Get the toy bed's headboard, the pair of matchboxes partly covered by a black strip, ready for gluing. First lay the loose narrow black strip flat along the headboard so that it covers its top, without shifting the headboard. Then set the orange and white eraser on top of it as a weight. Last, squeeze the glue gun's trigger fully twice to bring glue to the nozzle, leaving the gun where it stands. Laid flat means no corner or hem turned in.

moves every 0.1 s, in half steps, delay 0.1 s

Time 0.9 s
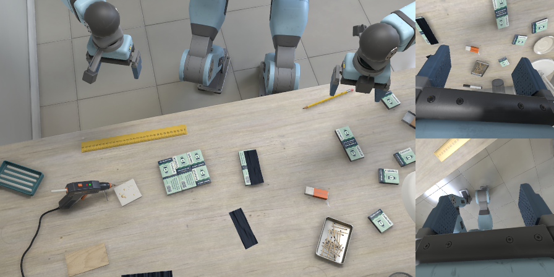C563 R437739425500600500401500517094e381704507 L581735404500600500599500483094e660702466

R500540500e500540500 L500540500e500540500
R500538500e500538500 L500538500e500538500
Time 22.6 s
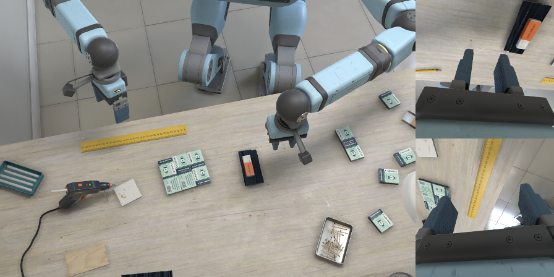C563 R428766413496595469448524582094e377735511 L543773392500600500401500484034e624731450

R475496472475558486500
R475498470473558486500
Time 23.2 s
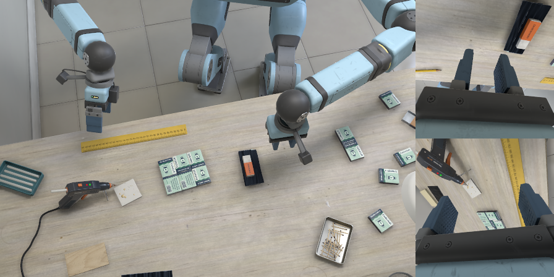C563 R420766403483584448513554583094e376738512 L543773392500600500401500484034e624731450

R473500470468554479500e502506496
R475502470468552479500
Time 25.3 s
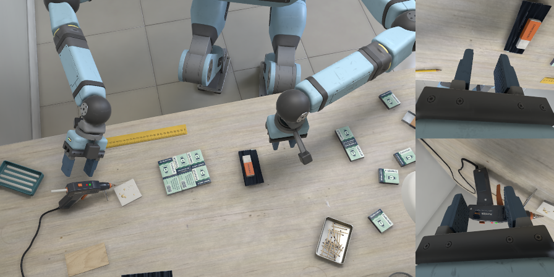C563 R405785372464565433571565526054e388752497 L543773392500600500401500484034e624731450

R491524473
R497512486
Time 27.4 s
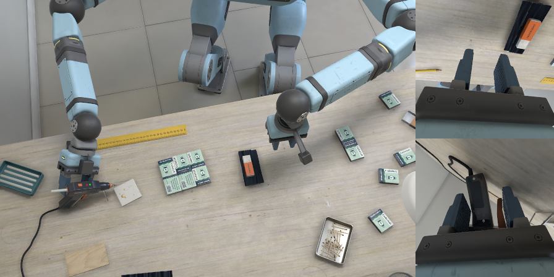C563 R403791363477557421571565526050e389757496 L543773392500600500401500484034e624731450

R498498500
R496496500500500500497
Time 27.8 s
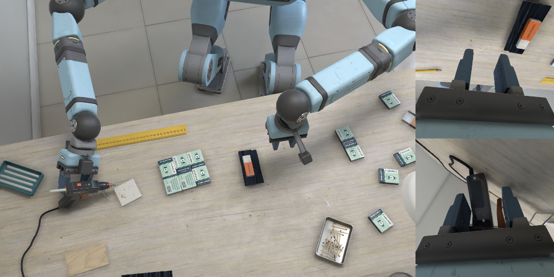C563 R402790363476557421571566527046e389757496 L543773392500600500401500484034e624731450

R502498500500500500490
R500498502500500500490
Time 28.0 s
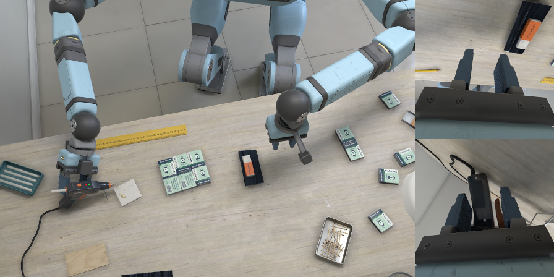C563 R402790363476557421570566527043e389757496 L543773392500600500401500484034e624731450

R500498500500500500504
R500500500
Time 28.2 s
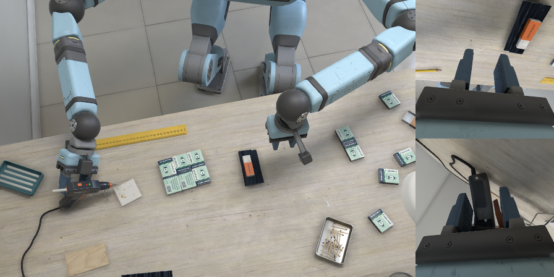C563 R402790363476557421570566527043e389757496 L543773392500600500401500484034e624731450

hold
hold
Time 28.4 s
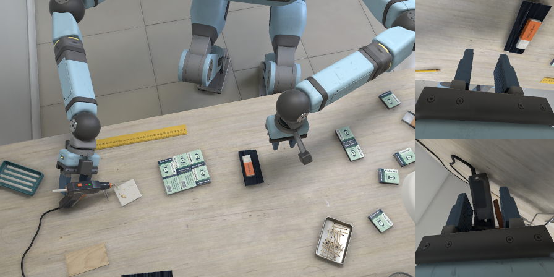C563 R402790363476557421570566527050e389757496 L543773392500600500401500484034e624731450

hold
R500498500
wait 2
R500498500500500500490
R500500500500500500490
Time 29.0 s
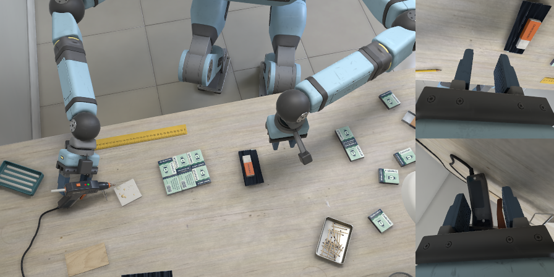C563 R402790363476557422570566527050e389757496 L543773392500600500401500484034e624731450

R500500500500500500490
R500500500498500500490
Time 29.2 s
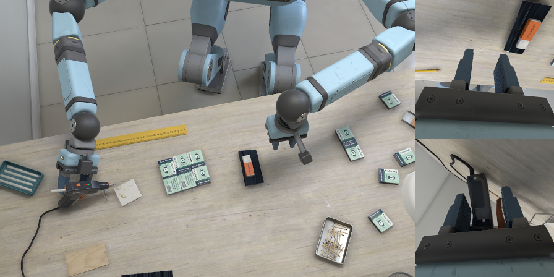C563 R402790363476557422570566527045e389757496 L543773392500600500401500484034e624731450

hold
hold
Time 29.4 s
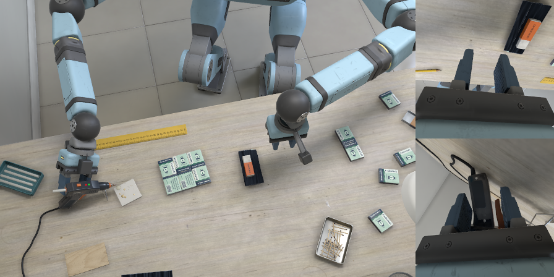C563 R402790363476557421570566526044e389757496 L543773392500600500401500484034e624731450

R502500500502500498504
hold
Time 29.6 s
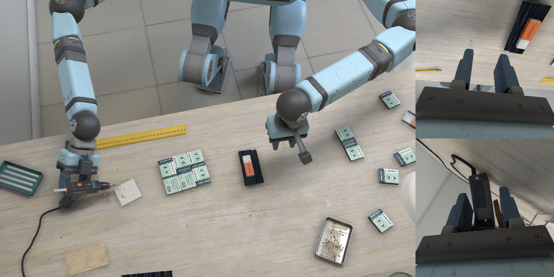C563 R402790363476557421570566526043e389757496 L543773392500600500401500484034e624731450

R500498500500500500500
hold
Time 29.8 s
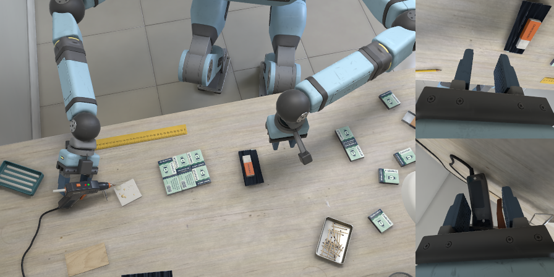C563 R402790363476557422571566527049e389757496 L543773392500600500401500484034e624731450

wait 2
R500502502
R502502504500500500507
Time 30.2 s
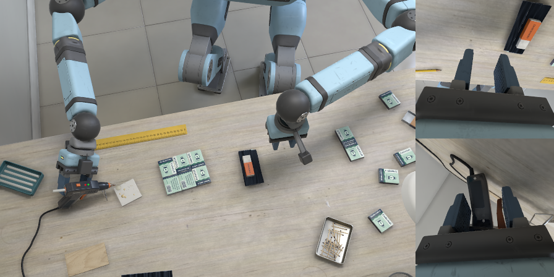C563 R402790363476557421571566527049e389757496 L543773392500600500401500484034e624731450

R502502502
R500500500
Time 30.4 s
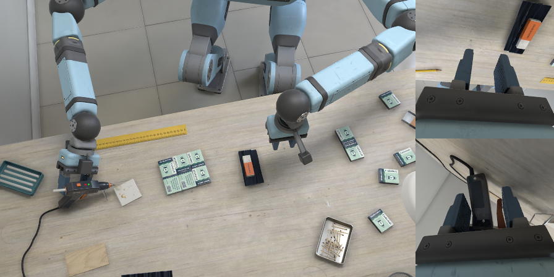C563 R403790363476557422571566527049e389757496 L543773392500600500401500484034e624731450

hold
R498500502
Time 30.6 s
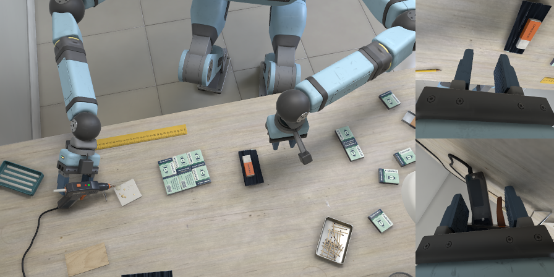C563 R403790363476557421571566527056e389757496 L543773392500600500401500484034e624731450

R499498510
R500492520
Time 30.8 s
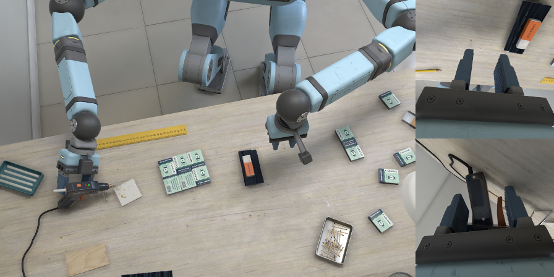C563 R402790364476557421571566527056e388757497 L543773392500600500401500484034e624731450

R503486528
R503478532
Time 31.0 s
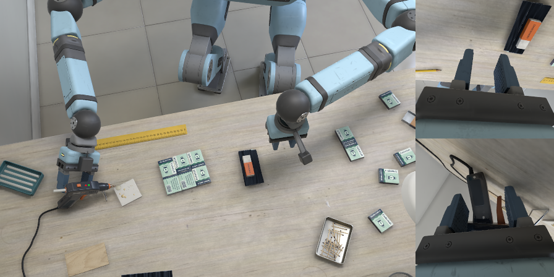C563 R402789366476557421570566526056e385757499 L543773392500600500401500484034e624731450

R508464541
R511450553
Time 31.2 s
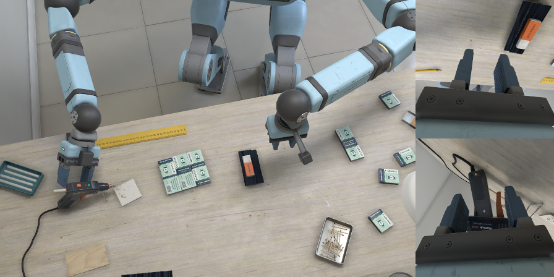C563 R403786370476557421571566526056e382755503 L543773392500600500401500484034e624731450

R510440561
R508438562
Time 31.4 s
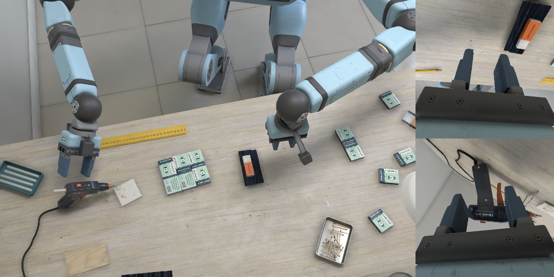C563 R404780377476557421570566526056e378753508 L543773392500600500401500484034e624731450

R504436560e468468543
R501438556
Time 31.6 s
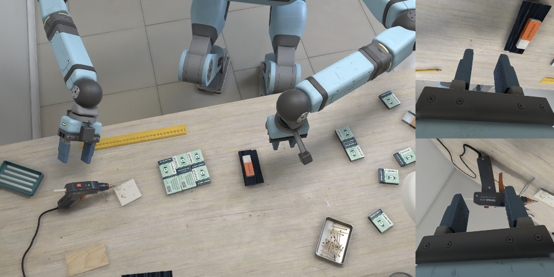C563 R405773383476557421570566526056e374749512 L543773392500600500401500484034e624730450

R500450544
R499468530
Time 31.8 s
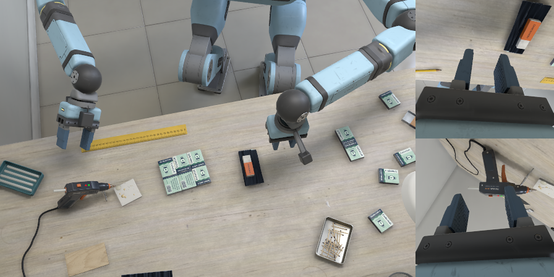C563 R405767389476557421571566526056e372747516 L543773392500600500401500484034e624730450

R499484514
hold
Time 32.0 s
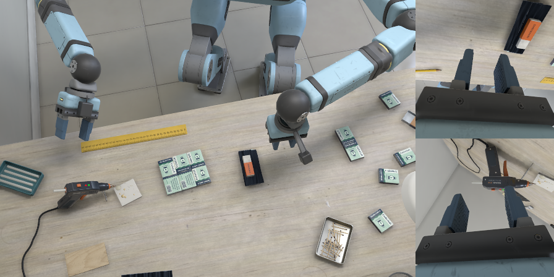C563 R405764392476557421571566526056e371746518 L543773392500600500401500484034e624730450

R500500500
hold
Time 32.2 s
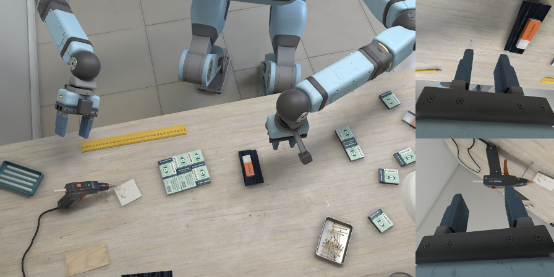C563 R405764392476557421571566527056e371746518 L543773392500600500401500484034e624730450

hold
hold
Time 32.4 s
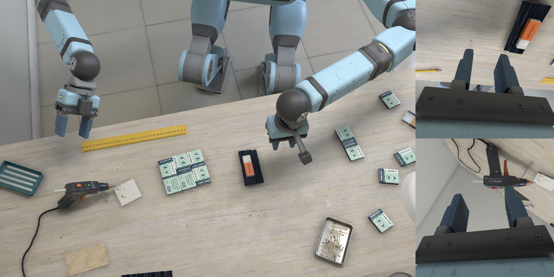C563 R405764392476557421571566527056e371746518 L543773392500600500401500484034e624730450

hold
hold
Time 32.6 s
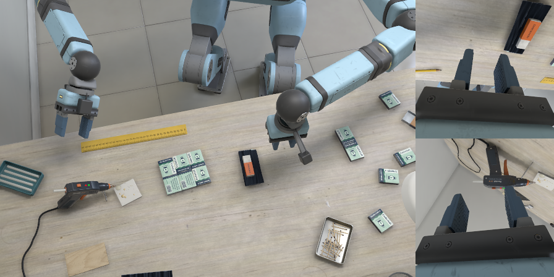C563 R405764392476557421571566527056e371746518 L543773392500600500401500484034e624730450

hold
hold
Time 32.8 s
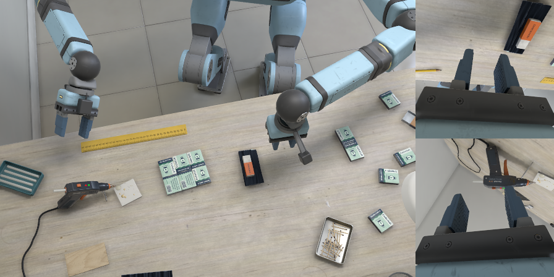C563 R405764392476557421571566527056e371746518 L543773392500600500401500484034e624730450

done
